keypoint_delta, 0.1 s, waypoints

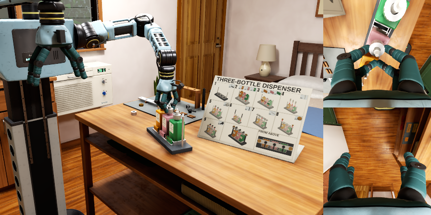R -274 165 777, 0 100 0, 74 0 67, 112, tips 19 -66 131, 19 66 131, -19 66 131, -19 -66 131. L 23 401 1235, 0 100 0, -69 0 -72, 24, tips 19 20 130, 19 -21 131, -19 -5 126, -19 5 126. Base. Camera 548, 0 31 95, 100 -1 0

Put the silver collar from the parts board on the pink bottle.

R499500500500500499500500499 L507500505502500522497500478t500471485i501544470m500526481r500475481 B500500500
